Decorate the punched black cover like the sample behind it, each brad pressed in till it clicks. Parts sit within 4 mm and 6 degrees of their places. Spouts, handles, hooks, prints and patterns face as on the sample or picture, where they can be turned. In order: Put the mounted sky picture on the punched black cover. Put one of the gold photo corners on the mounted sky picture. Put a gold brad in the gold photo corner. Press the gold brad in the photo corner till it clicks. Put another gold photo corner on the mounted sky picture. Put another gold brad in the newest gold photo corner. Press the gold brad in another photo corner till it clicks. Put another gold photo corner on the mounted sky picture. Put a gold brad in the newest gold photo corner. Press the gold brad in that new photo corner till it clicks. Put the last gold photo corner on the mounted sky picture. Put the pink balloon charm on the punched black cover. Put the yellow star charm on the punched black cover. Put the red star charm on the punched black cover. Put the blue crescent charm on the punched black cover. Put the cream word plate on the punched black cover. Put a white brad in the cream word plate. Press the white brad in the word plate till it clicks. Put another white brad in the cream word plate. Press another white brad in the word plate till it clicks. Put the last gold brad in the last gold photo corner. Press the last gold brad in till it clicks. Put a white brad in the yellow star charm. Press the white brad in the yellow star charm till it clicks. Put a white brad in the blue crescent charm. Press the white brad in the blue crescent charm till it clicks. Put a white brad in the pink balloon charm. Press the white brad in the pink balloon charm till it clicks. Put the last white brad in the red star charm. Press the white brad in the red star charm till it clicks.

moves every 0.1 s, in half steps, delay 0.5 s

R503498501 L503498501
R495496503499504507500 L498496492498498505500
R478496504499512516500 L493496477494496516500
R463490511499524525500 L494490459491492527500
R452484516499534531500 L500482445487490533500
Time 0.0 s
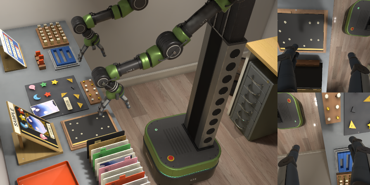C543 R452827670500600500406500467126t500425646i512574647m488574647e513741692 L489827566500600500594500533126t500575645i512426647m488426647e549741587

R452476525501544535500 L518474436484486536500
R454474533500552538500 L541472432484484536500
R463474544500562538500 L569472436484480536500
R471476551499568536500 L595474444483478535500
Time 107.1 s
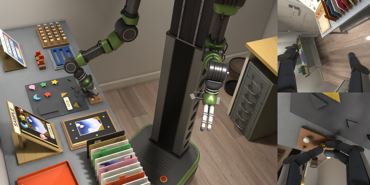C543 R454857623518595524417502556001t500490629i512511631m488507630e500760645 L582775495484565426514576564126t500575645i512426647m488426647e605759603

hold
hold
hold
hold
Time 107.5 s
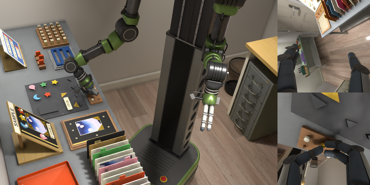C543 R454856623518595524417502556001t500490629i512511631m488507630e500761645 L582775495484565426514576564126t500575645i512426647m488426647e605759603

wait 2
R503494501
R503490501
R504484503
R503478501
R505472496
R507468483502500499500
R515474457
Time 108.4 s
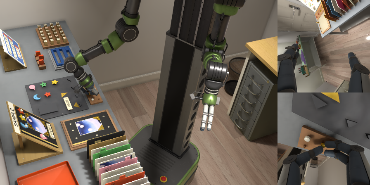C543 R454856623518595524417502556001t500490629i512511631m488507630e500761645 L582775495484565426514576564126t500575645i512426647m488426647e605759603

R524482429
R534490400
R541496381
R545498370
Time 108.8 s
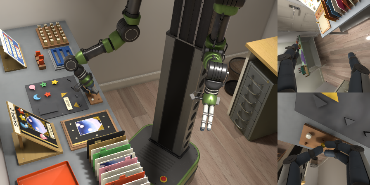C543 R454853622518596524417502556001t500490629i512511631m488507630e502761645 L582775495484565426514576564126t500575645i512426647m488426647e605759603

R546498368
R546498368
R546498368i500496498
R546500368m500499500
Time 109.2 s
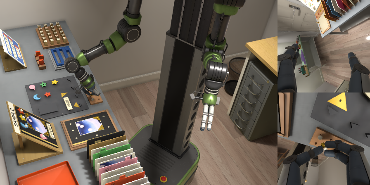C543 R457850613518595525417501556001t500490629i512511631m488507630e503761644 L582775495484565426514576564126t500575645i512426647m488426647e605759603

R545500370t500503499
R542504383
R535508401
R525518435i500495498
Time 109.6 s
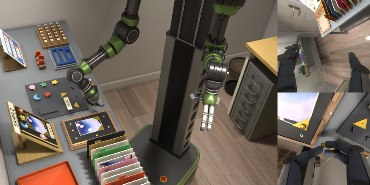C543 R464849592518595525417501556001t500490629i512511631m488507630e499760638 L582775495484565426514576564126t500575645i512426647m488426647e605759603

R514522464
R505520487
R501510497t500502499i500496498
Rm500501500
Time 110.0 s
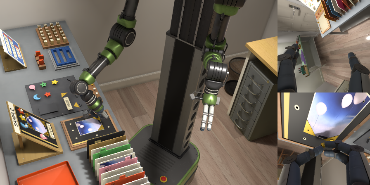C543 R471850571518595525417501556001t500490629i512511631m488507630e495757626 L582775495484565426514576564126t500575645i512426647m488426647e605759603

hold
hold
hold
hold
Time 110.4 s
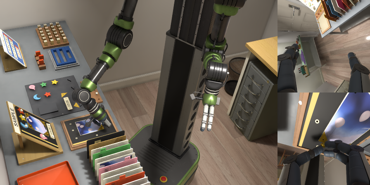C543 R474853562518595525417501556001t500490630i512510631m488506630e491754618 L582775495484565426514576564126t500575645i512426647m488426647e605759603

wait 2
R501502502
R500504500
R501506502
R502506504
R504504503
R504504503
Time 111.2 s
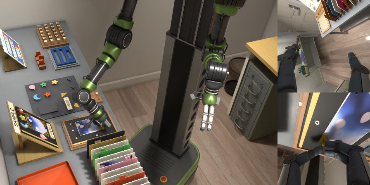C543 R474853562518595524417502556001t500490630i512510631m488507630e491753618 L582775495484565426514576564126t500575645i512426647m488426647e605759603

R504506503
R501506502
R501506502
R500506500
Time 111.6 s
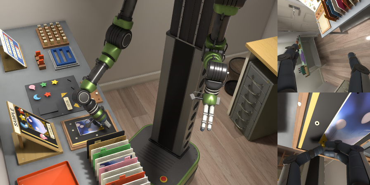C543 R474854562518595524417502556001t500490630i512510631m488507630e490753617 L582775495484565426514576564126t500575645i512426647m488426647e605759603

R501504502
hold
hold
Rt500501499i500497499
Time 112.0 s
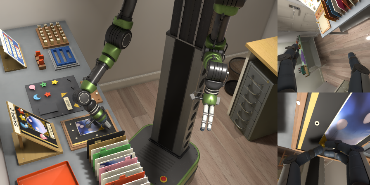C543 R475856562518595524417502556001t500490630i512510631m488507630e490753616 L582775495484565426514576564126t500575645i512426647m488426647e605759603

Ri500499500
Rt500499500i500501500m500501500
Rt500498500i500502500m500503500
Rt500496500i500504500m500504500
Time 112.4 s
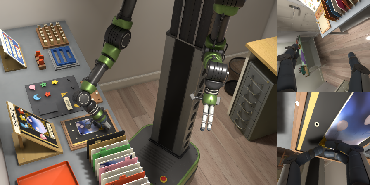C543 R475856562518595524417502556001t500490630i512510631m488507630e489752615 L582775495484565426514576564126t500575645i512426647m488426647e605759603

Rt500495500m500504500
Rm500504500
hold
R501498502498500501500m500502501
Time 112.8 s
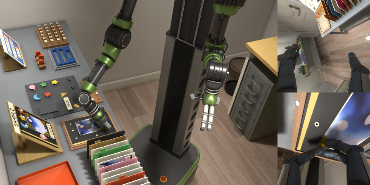C543 R475856562518595524417502556002t500490629i512511631m488507630e489752615 L582775495484565426514576564126t500575645i512426647m488426647e605759603

R501494502492500506500
R502492504485500511500i500500499
R501490506477500517500
R495488509472500520500
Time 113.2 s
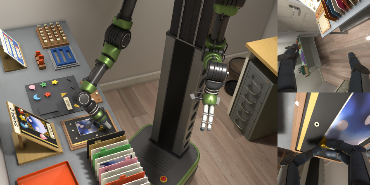C543 R475856562518595524417502556011t500485629i512514631m488512630e489752615 L582775495484565426514576564126t500575645i512426647m488426647e605759603

R487492510469500524500
R481496511469502524500
R484504508477502517500
R491508504
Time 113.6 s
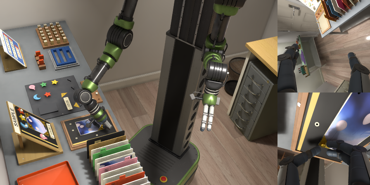C543 R474856562515597520417501556012t500485629i512514631m488514630e492754619 L582775495484565426514576564126t500575645i512426647m488426647e605759603

R498514501
R502520499
R505526502
R508532503
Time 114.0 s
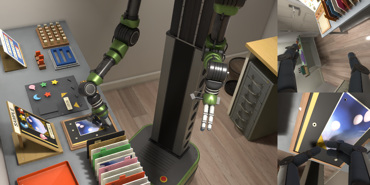C543 R472855563503600503417500556012t500485629i512514630m488514631e500759632 L582775495483565426514576564126t500575645i512426647m488426647e605759603

R506534504t500496504
R504534505t500493507
Rt500491510
Rt500488512
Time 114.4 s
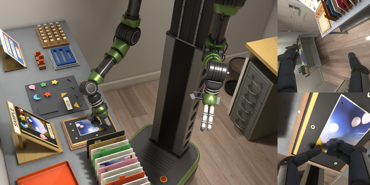C543 R471856562500600500418500557009t500488627i512514630m488514631e502760634 L582775495484565426514576564126t500575645i512426647m488426647e605759603

R500528509t500486513
Rt500484515
Rt500482516
Rt500480516
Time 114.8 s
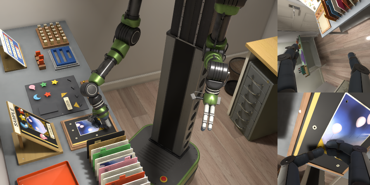C543 R472858562500600499418501557004t500492621i512514630m488514631e501759632 L583775495483565426513576563126t500575645i512426647m488426647e605759603

Rt500479516
hold
R500526509t500479515
R500516509t500478514
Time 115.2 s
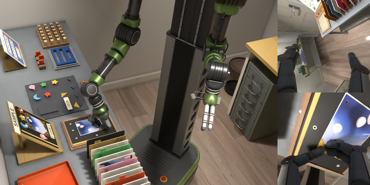C543 R472858562500600499418501557004t500492622i512514630m488514631e501759632 L583775495483565426513576563126t500575645i512426647m488426647e605759603

R498504510t500478514
R497492508t500478513
R499482507t500479511
R503476505
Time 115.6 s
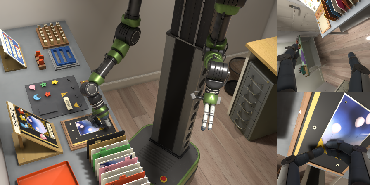C543 R472857562500600498418501557005t500491624i512514630m488514631e501759633 L583775495483565426514576563126t500575645i512426647m488426647e605759603

R506478504
Rt500507496
Rt500514492
Rt500514492
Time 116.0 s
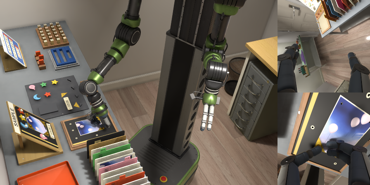C543 R471855563500600499418501557012t500485631i512514630m488514631e501760634 L582775495483565426514576563126t500575645i512426647m488426647e605759603

hold
hold
hold
hold
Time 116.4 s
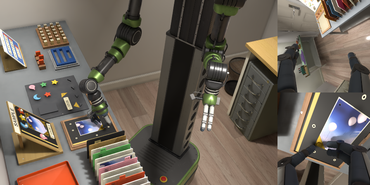C543 R471853563500600500418500557023t500474636i512514630m488514631e503760636 L582775495484565426514576564126t500575645i512426647m488426647e605759602

R501498502 L501502502
Re501508502 L502506504e500508500
R501498502e504518505 L501516502e500516500
Re507530510 L501526502e499528498
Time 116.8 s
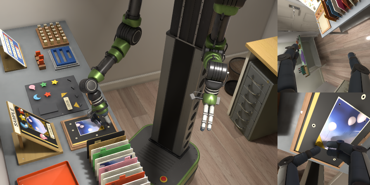C543 R471852563500600500418500557012t500484629i512514630m488514631e503760636 L582775495484565426514576564126t500575645i512426647m488426647e605759603

R501498502e508538512 L501534502e499536498
Re510546513 L501540502e499544498
R501498502e511552515 L501546502e499548498
Re510554513 L501550502e499552498
Re508554512 L501550502e499554498
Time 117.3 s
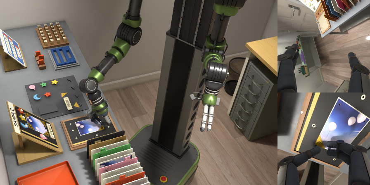C543 R471852563500600500418500557012t500484629i512514630m488514631e503761636 L582776495484565426514576564126t500575645i512426647m488426647e605760603

Re507552510 L501548502e499552498
R501500502e506548508 L501544502e500548500
Re504542505 L501540502e500540500
Re502532504 L501532502e500532500
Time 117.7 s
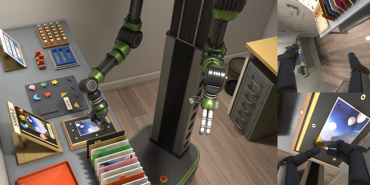C543 R471852563500600500418500557012t500484629i512514630m488514631e505768639 L582782495484565426514576564126t500575645i512426647m488426647e605766603

R500500500 L501522502e500522500
hold
hold
hold
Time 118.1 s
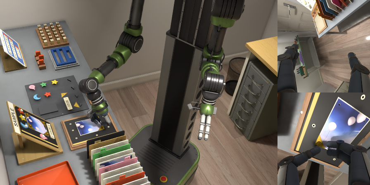C543 R471852563500600500418500557012t500484629i512514630m488514631e507776641 L582790495484565426514576564126t500575645i512426647m488426647e605775603

R499500503t500499500i500501500m500502500
R494496510t500498500i500502500m500503500
R483490521
R466490540500498500500i500502500
